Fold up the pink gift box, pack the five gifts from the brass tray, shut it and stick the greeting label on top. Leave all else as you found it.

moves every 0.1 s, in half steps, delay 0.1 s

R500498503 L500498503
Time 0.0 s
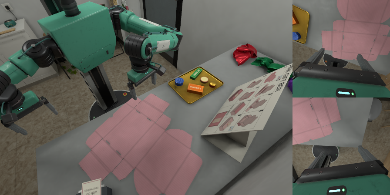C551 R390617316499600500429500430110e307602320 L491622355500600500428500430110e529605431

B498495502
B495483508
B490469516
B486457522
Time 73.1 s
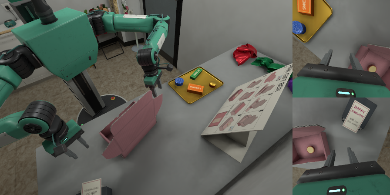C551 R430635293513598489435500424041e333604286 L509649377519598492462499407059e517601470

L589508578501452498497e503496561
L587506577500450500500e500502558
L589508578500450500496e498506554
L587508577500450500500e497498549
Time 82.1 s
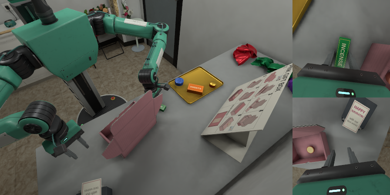C551 R430635293513598489435500424041e333604286 L504676373518598489447500415035e515613469

hold
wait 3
L492456497
L484416488500502500500
L462414470500506500500
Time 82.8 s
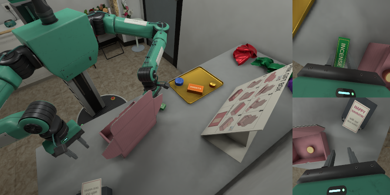C551 R430635293513598489435500424041e333604286 L503670372518598489447500416034e516612469

L440438453500510500500e491470434
L427452440500512500500
L422456434500512500500
L420458434500512500500
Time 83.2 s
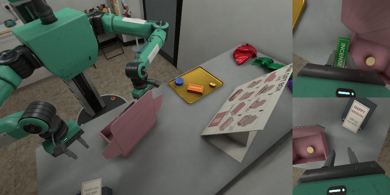C551 R430635293513598489435500424041e333604286 L490657361517598488440500420034e514605457

L425462441500512500500
L453476463500508500500
L483490489
Le500492497
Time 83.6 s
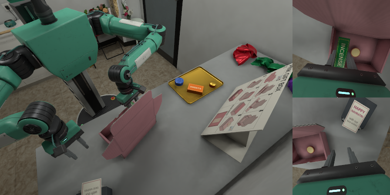C551 R429635292513598489435500424041e333604286 L477650350516598487435501424034e509602441

L502498504
hold
hold
L505544494
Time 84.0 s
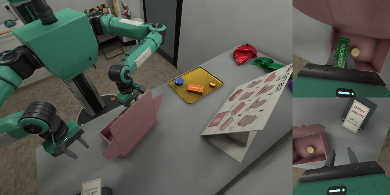C551 R430635293513598489435500424041e333604286 L477650350516598487435500424034e509601441

L513590487
L510598490500498500500
L504574498
L499556504
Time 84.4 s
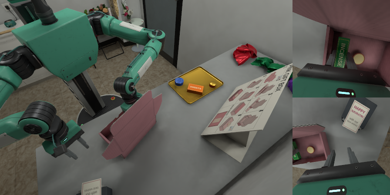C551 R430635292513598489435500424041e333604286 L479667347516598487436500423034e508609440

L499542504
L500524503
hold
R500498503
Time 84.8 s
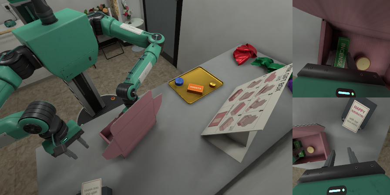C551 R430635293513598489435500424041e333604286 L479675348516598487436500424034e507615440

hold
L500498503500500500514
L500496503498500499508e500494497
Le500494497
L499494502
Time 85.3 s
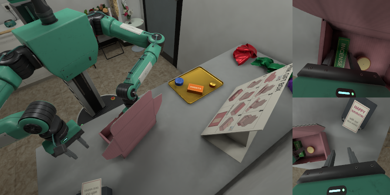C551 R430635293513598489435500424041e333604286 L479675348516598487436500424048e507614440

L499486502
L498446503
L497406508
L505396517e513448510
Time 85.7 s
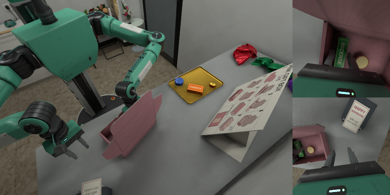C551 R430635293513598489435500424041e333604286 L479672348516598487436500423042e507612440

L519410530e517448524
L543440549502500501500
L566464565
L584480574
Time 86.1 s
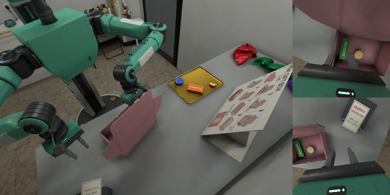C551 R430635293513598489435500424041e334604286 L482652352517598486435500424042e511602446

L588490572
L593496566500502500500e519494586
L597500561500502500505
L601502557500502500500
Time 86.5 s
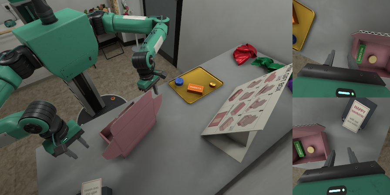C551 R430635293513598489435500424041e333604286 L503649369516598486435500424042e517601466

L604506552500502500500
L607508551500502500500
L606508550500502500505e500502548
L604508549498504499500e500496536
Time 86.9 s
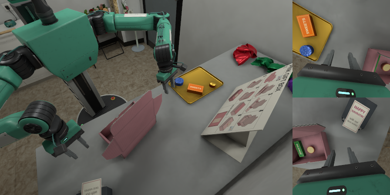C551 R430635293513598489435500424041e333604286 L523650379515598486434500425047e518601481

L606506550
L603508551500502500500
L604506549501502498505
L602506548500502497500
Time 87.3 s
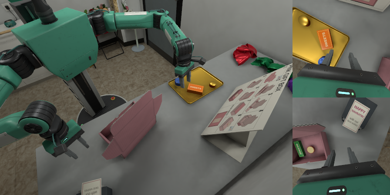C551 R430635293513598489435500424041e333604286 L549652391514598486432499427052e518601489

L602506548498502499505
L603508551500504500500e501498493
L602508548e501494483
L602506548500502497500
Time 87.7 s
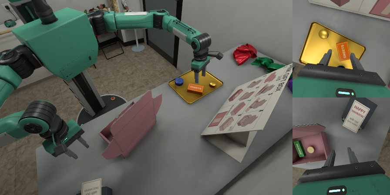C551 R430635293513598489435500424041e333604286 L572655401514598485430499428062e517602490

L595504544500502497500
L559502529
L519498508
L500496500
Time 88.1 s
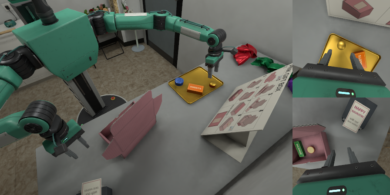C551 R430635293513598489435500424041e334604286 L591656410514598485429499430062e518602485

hold
hold
hold
hold
hold
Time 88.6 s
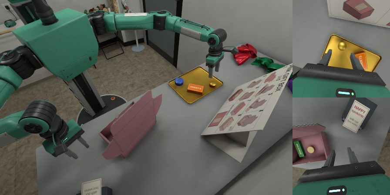C551 R430635293513598489435500424041e333604286 L591656410515598485429500429062e518602485

hold
L496496499
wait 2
L498498503
hold
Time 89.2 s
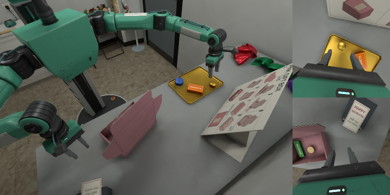C551 R430635293513598489435500424041e333604286 L591656410515598485429500429062e518602485

L504520495500500500497
L514560483
L516584480
L509580489
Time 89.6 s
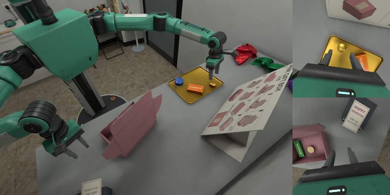C551 R430635293513598489435500424041e333604286 L592662408515598485429500429059e518605481

L501556498
hold
L496500502
hold
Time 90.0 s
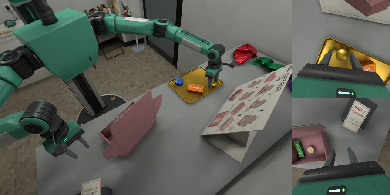C551 R430635293513598489435500424041e334604286 L594675407514598485429500429059e517610477

hold
L499498502500500500484
L499498502
hold
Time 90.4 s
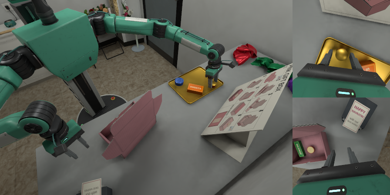C551 R430635293513598489435500424041e333604286 L594675407515598485429500429057e517610477

hold
L499498502500500500492
Le499494489
hold
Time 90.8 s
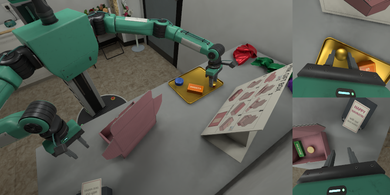C551 R430635293513598489435500424041e333604286 L594675407515598485429500429039e517610477

hold
L497498500
hold
hold
L487458497
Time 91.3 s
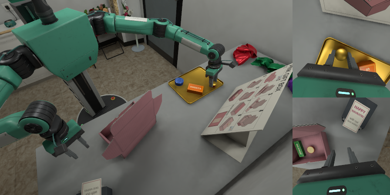C551 R430635293513598489435500424041e333604286 L594675407515598485429500429039e517609477

L472420490
L445422479
L418454468500498500500
L401474460e500488526
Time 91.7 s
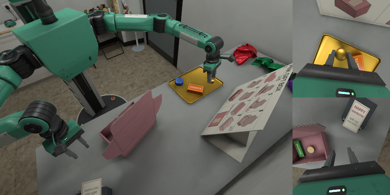C551 R430635293513598489435500424041e333604286 L585662403515598485429500429039e518605482

L395482458502498501500
L389482456500498503500
L387482456499498502500
L390482459499498502500
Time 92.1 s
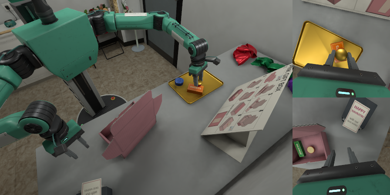C551 R430635293513598489435500424041e333604286 L566658395516598486431501428039e518603487

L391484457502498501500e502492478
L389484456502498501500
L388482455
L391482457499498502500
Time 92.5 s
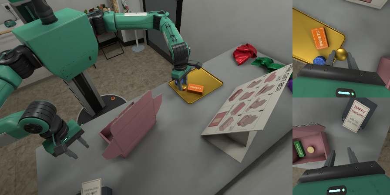C551 R430635293513598489435500424041e333604286 L539654384516598486432501427039e518602485

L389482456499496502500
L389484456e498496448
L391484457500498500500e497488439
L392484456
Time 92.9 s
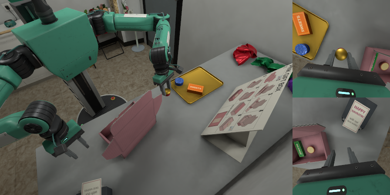C551 R430635293513598489435500424041e333604286 L515650375516598486434500425036e518601476

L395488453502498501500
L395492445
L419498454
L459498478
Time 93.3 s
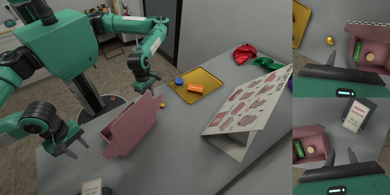C551 R430635293513598489435500424041e334604286 L493648363516598487434501425035e516600460

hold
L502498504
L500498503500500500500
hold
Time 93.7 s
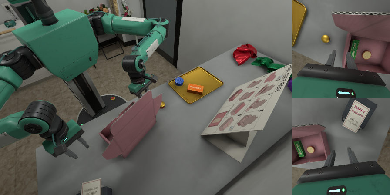C551 R430635293513598489435500424041e334605286 L490648362516598487435500424035e514601456

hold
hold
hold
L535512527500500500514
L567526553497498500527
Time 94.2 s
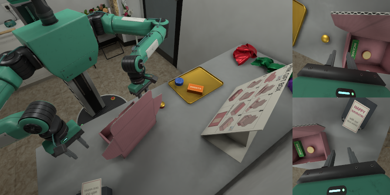C551 R430635293513598489435500424041e334605286 L490648362516598487435501424035e514601455

L582530564
L574526558
L546516536
L517506514
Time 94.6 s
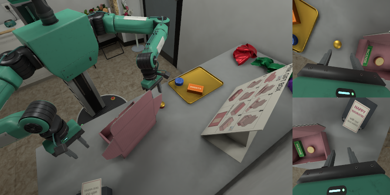C551 R430635293513598489435500424041e334605286 L505654373516598486435500424062e517604471

hold
hold
hold
hold
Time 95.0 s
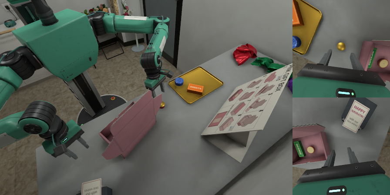C551 R430635293513598489435500424041e334605286 L508655375516598486435500424062e517605473

hold
hold
L500498503
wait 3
L509546492e497516490
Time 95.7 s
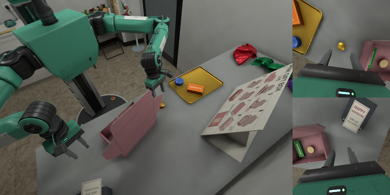C551 R430635293513598489435500424041e334605286 L508655375516598486435500424062e517605473

L517590485e494538485
L516598490e493544487
L507576495500500500500e493536489
L500542500e495524493
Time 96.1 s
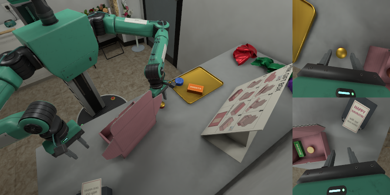C551 R430635293513598489435500424041e334605286 L511670372516598487435500424062e516611472

L499512502e498508496
hold
hold
L500500503500500500471
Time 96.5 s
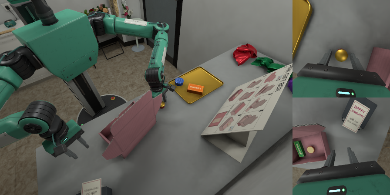C551 R430635293513598489435500424041e334605286 L511676372516598487435500424062e516613471

hold
L499498502
hold
hold
L499498502500500500494
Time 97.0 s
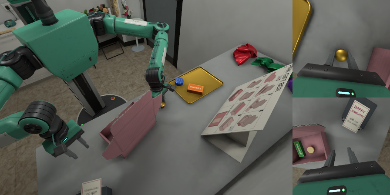C551 R430635293513598489435500424041e334605286 L511676372516598487435500424039e516613471

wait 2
L494452501
L487408497
L469396491
L450412483e500460467
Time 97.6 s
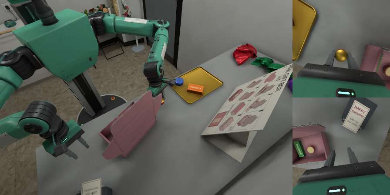C551 R430635293513598489435500424041e334605286 L509663372516598487435500424039e516609471

L435430472500498500500e496466451
L426448462e490476436
L418468453e484486424
L414482447
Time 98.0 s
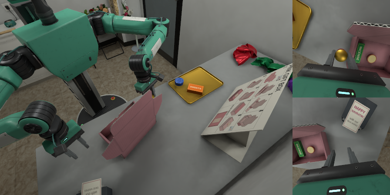C551 R430635293513598489435500424041e334604286 L494650364516598487436500423039e516602461

L411494442
L409498438
L409504438
L409504438e455498411
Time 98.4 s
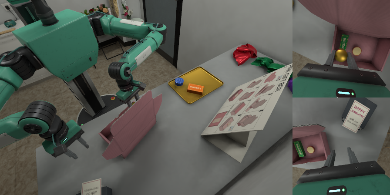C551 R430635293513598489435500424041e334605286 L475649351516598487436500423039e510602443

L409502438
L409500438
L409502441
L415502446
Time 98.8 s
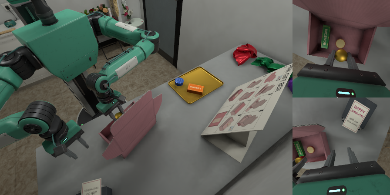C551 R430635293513598489435500424041e334605286 L455650337516598487436500423039e499602424

L448500466
L482498491
L500498503
hold
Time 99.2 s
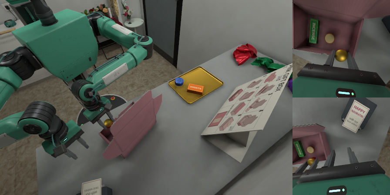C551 R430635292513598489435500424041e334605286 L446650330516598487436500423039e491602413

hold
hold
L509544495e499520502
L519588489e496540502
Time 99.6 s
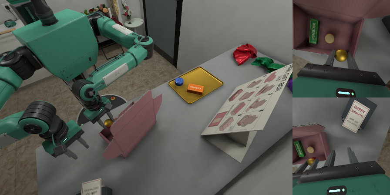C551 R430635293513598489435500424041e334605286 L446651330516598487436500423039e491603413

L515594494
L506574499498502499500
L500556503
L498542503
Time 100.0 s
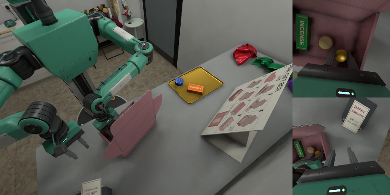C551 R430635293513598489435500424041e334604286 L449671329516598487435500424039e490611414

L499522502
L500506503
L500498503
hold
L500498503500500500514
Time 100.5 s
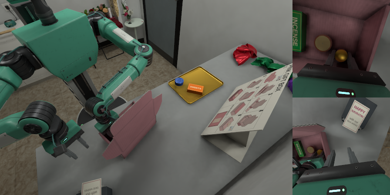C551 R430635293513598489435500424041e334604286 L448675329516598486435500424039e489615415

L500496503500500500508
hold
L499494502
L499486502
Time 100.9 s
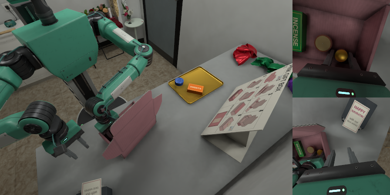C551 R430635293513598489435500424041e334604286 L448675329516598487435500424047e489615415

L498444503
L498402509e508450496
L506396518500498500500e515444504
L523414529e524454519
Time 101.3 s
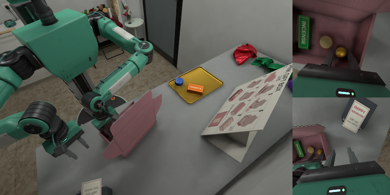C551 R430635292513598489435500424041e334604286 L448663329516598486435500424047e491609414

L552444547500498500500e541474545
L578470562500496500500e555486569
L592488570
L595490573500496500500
